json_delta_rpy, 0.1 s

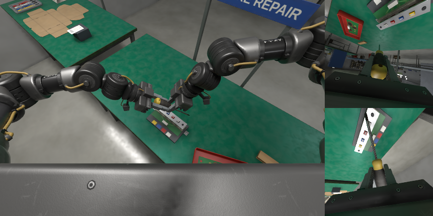R 418 -29 1016, 0 50 -87, -100 0 0, 29. L 418 -7 1031, -1 -83 -56, 100 -1 0, 31. Base. Head 0 60. Camera 117 0 1522, 50 0 -87, 0 -100 0

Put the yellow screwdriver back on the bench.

{"right": {"grip": 0.00}, "left": {"position": {"x": -0.3, "y": 0.2, "z": 0.5}, "rotation": {"roll": -0.2, "pitch": 0.0, "yaw": -0.1}, "grip": 0.00}}
